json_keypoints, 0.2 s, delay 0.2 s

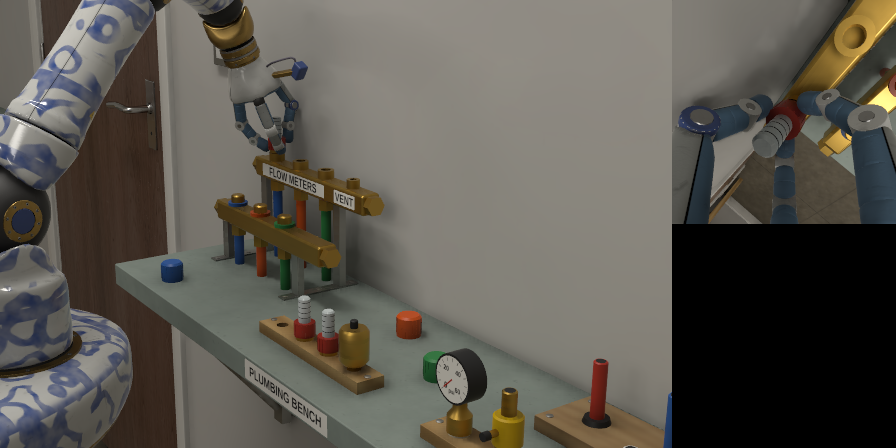R 672 54 198, 36 -16 -92, -86 33 -39, 27, tips 0 -19 147, 20 10 147, -20 12 147. Base. Camera -685 -932 541, 81 52 -28, 54 -84 0
{"arm": {"points": [629.1, 72.7, 308.5, 692.4, 46.0, 207.4, 652.4, 61.4, 189.1], "thumb": [0.0, -19.1, 147.0], "index": [19.6, 9.5, 147.0], "middle": [-19.6, 12.0, 146.5]}, "base": [0.0, 0.0, 0.000]}

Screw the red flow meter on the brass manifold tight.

{"arm": {"points": [628.6, 72.7, 308.7, 676.1, 41.2, 202.1, 668.6, 67.2, 194.8], "thumb": [0.0, -5.1, 138.6], "index": [-3.5, -0.3, 134.9], "middle": [0.9, -0.6, 135.5]}}
